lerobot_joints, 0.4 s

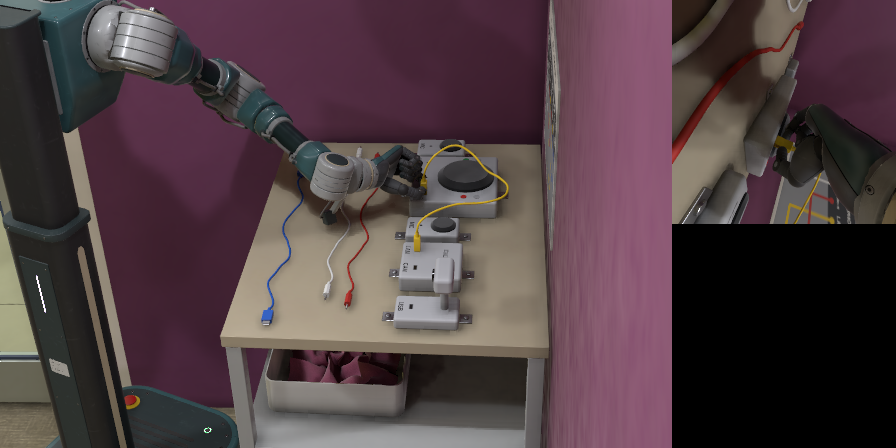R joints 52 -5 114 109 28 -87 -173, 369 -559 854, 38 -84 -39, 91 40 2, 4, tips 18 33 107, 19 59 109, 6 46 63, -10 43 56, -22 42 50. Torso joints 721. Base. Camera -1329 -1370 1981, 72 44 -54, 48 -87 -6
{"j1.pos": 52.3, "j2.pos": -5.3, "j3.pos": 114.1, "j4.pos": 109.2, "j5.pos": 28.0, "j6.pos": -86.7, "j7.pos": -173.2, "grip.pos": 4, "thumb_x.pos": 18.4, "thumb_y.pos": 33.0, "thumb_z.pos": 106.8, "index_x.pos": 18.6, "index_y.pos": 58.7, "index_z.pos": 108.8, "middle_x.pos": 6.4, "middle_y.pos": 45.7, "middle_z.pos": 62.6, "ring_x.pos": -10.4, "ring_y.pos": 43.5, "ring_z.pos": 55.9, "little_x.pos": -21.8, "little_y.pos": 41.7, "little_z.pos": 50.4, "t1.pos": 720.6, "forward.pos": 0.0, "left.pos": 0.0, "turn_left.pos": 0.0}

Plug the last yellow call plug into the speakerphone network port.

{"j1.pos": 51.6, "j2.pos": -5.3, "j3.pos": 113.6, "j4.pos": 109.0, "j5.pos": 28.0, "j6.pos": -86.5, "j7.pos": -172.2, "grip.pos": 7, "thumb_x.pos": 18.4, "thumb_y.pos": 31.2, "thumb_z.pos": 106.6, "index_x.pos": 18.4, "index_y.pos": 60.8, "index_z.pos": 109.1, "middle_x.pos": 6.4, "middle_y.pos": 45.7, "middle_z.pos": 62.7, "ring_x.pos": -10.6, "ring_y.pos": 43.6, "ring_z.pos": 55.9, "little_x.pos": -21.3, "little_y.pos": 41.7, "little_z.pos": 50.3, "t1.pos": 720.3, "forward.pos": 0.1, "left.pos": 0.1, "turn_left.pos": 0.0}
